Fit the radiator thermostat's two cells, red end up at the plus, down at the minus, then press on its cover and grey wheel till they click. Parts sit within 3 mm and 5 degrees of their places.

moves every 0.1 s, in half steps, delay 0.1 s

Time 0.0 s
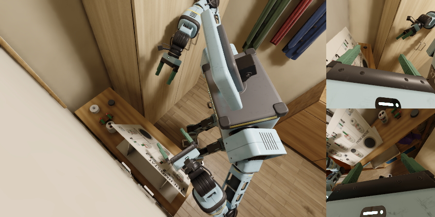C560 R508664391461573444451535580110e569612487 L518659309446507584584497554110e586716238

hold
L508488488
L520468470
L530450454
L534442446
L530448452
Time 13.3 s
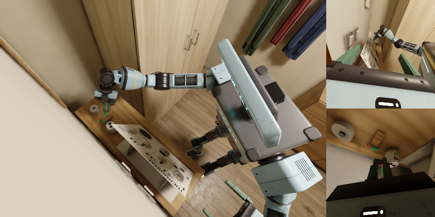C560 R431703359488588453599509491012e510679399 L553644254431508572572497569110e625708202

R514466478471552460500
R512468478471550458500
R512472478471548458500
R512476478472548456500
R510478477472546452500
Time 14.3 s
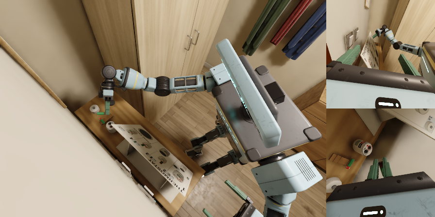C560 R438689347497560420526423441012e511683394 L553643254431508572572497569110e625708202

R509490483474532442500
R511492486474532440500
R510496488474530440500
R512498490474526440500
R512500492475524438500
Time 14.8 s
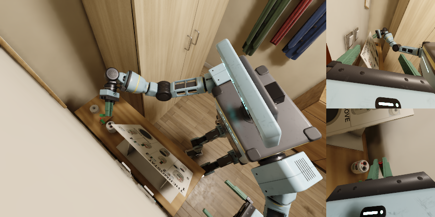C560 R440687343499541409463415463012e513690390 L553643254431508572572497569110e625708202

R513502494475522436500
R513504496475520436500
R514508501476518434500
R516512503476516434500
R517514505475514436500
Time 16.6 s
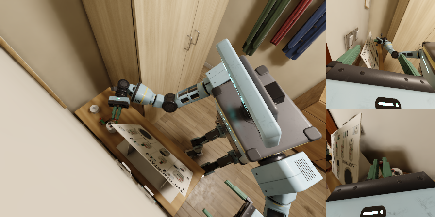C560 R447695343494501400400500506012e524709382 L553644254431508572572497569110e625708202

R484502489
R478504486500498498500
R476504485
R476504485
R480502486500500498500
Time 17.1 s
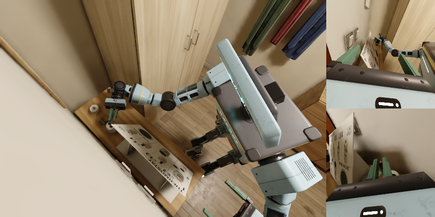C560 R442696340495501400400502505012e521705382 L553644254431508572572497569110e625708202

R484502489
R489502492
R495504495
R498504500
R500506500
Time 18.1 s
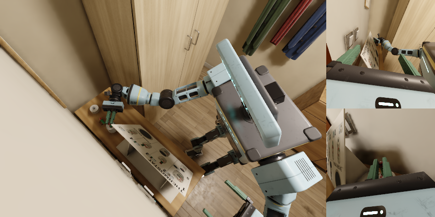C560 R439699337495501400400503505012e518701383 L553644254431508572572497569110e625708202

hold
hold
hold
R500508500
R500516500
R500520500
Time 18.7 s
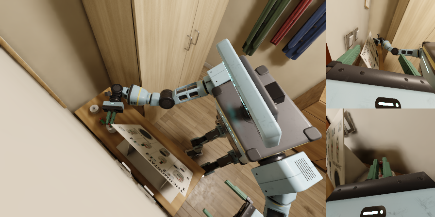C560 R439700337495501400400503505012e518701383 L553643254431508572572497569110e625708202

R500522500
R500522500
R500520500
R500512500
R500504500500500500510
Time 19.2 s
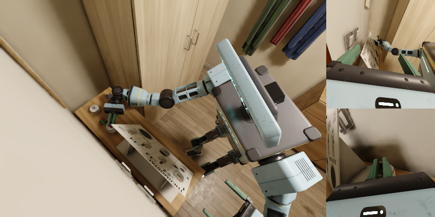C560 R439706337495501400400503505012e519701384 L553644254431508572572497569110e625708202

R500502500
hold
hold
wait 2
R501478518502500500500
R502460535504500503500
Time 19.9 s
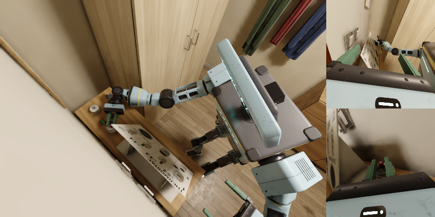C560 R439706337495501400400503505022e518701384 L553643254431508572572497569110e625708202

R499464536515498509500
R495482528528494515500
R488496520540492524500
R487512514552490528500
R486518512557488533500
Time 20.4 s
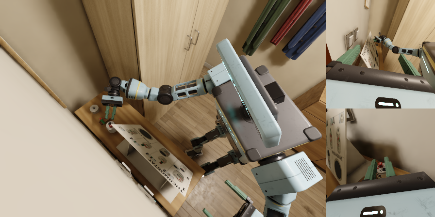C560 R438700345497521402401490501022e515696389 L553643254431508572572497569110e625708202

R483520513559486535500
R483520513561484536500
R481518513561484534500
R482518511561484534500
R484518511561482534500
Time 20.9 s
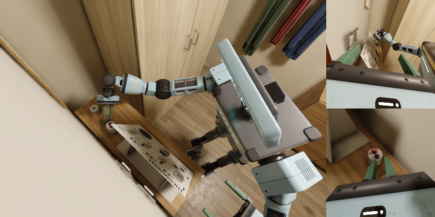C560 R433705349494569427410465474022e511686390 L553644254431508572572497569110e625708202

R484520511559482531500
R482522511556484529500
R482532507547486523500
R484538499534490514500
R485542495519494508500
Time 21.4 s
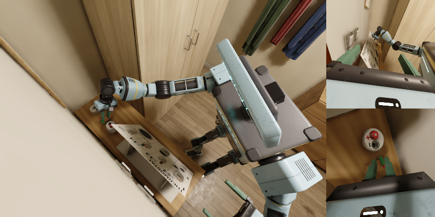C560 R428711352479593469428465440022e511684387 L553643254431508572572497569110e625708202

R487536494508498503500
R493524495
hold
hold
hold
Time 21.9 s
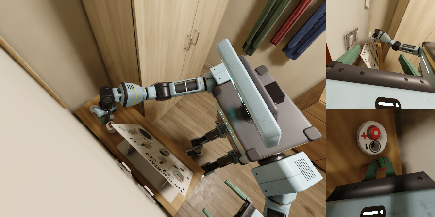C560 R426719351477595477431468435022e511684384 L553643254431508572572497569110e625708202

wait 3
R498512498500498500500
R494524497
R493528495502498502500
R495524495
R496520497500500500500
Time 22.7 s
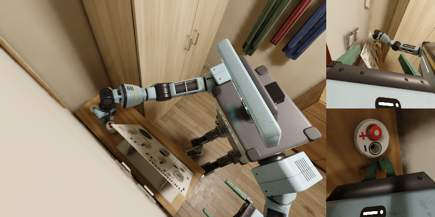C560 R425723350476595477432467434022e511684383 L553644254431508572572497569110e625708202

R496512497
R498504498
R500502500
R500502500500500500477
hold
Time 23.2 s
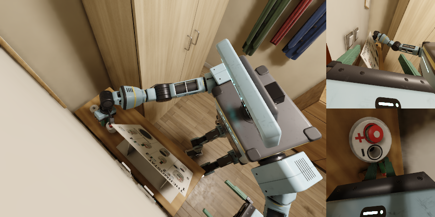C560 R424726350477595477432467434022e511684382 L553643254431508572572497569110e625708202

hold
hold
hold
hold
R500470500
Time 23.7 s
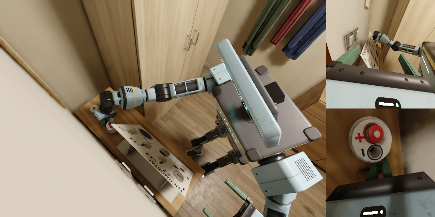C560 R424726350477595477432467434012e511684382 L553644254431508572572497569110e625708202

R500442500498500500500
R504430499489504496500
R509440496476508487500
R511448494463512481500
R514460492451514477500
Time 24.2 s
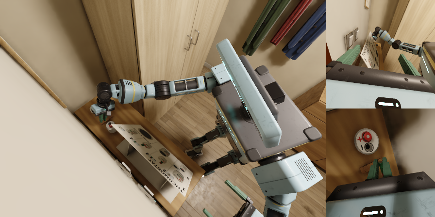C560 R425711349481592466427464442012e510679383 L553643254431508572572497569110e625708202

R516468491446518474500
R516472489442518471500
R516474489441518469500
R518470489441516467500
R518470491443514467500
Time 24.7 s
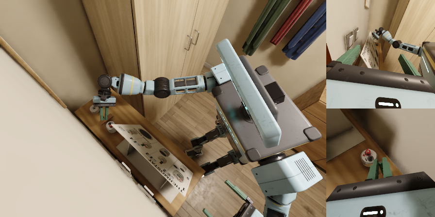C560 R430703346494566425409465477012e509679388 L553644254431508572572497569110e625708202

R518472491443514467500
R518470489443514467500
R516470489443512469500
R514474490448508472500
R511484494458506476500
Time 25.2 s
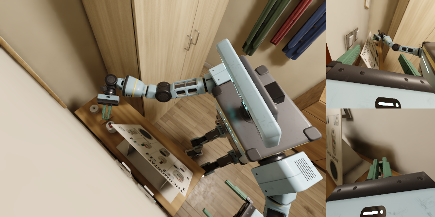C560 R434695343496524403401487501012e513690388 L553643254431508572572497569110e625708202

R509498496472504485500
R505512497483502493500
R502512498492502497500
hold
hold
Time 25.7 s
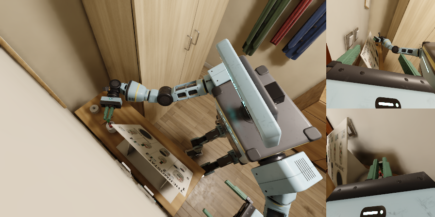C560 R436695342494501400400501506012e516696386 L553643254431508572572497569110e625708202

hold
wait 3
R500506498
R498510498
R498510498
R500506500
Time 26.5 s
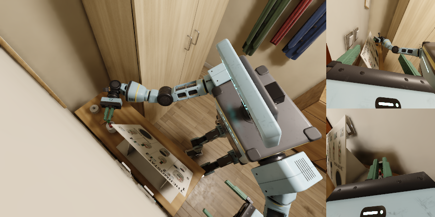C560 R436696342494501400400501506012e516697386 L553644254431508572572497569110e625708202

R500506500
R500508500
R500508500
R500508500
R500506500
